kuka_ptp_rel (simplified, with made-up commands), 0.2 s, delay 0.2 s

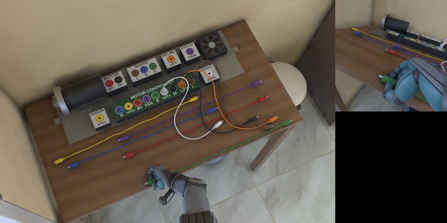R joints 7 26 -12 134 111 40 -106, 440 11 -2, 2 50 -87, 100 -4 0, 2, tips 14 28 89, 16 48 90, 6 37 59. Torso joints 492. Base. Camera 153 65 1424, 32 -14 -94, -41 -91 -1

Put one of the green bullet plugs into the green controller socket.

PTP_REL {A1 -1.23, A2 -4.01, A3 -0.33, A4 -1.63, A5 -6.57, A6 -3.50, A7 4.12}
GRIP(0.0)
SET_middle({middle_x 0.5, middle_y 0.1, middle_z -1.5})
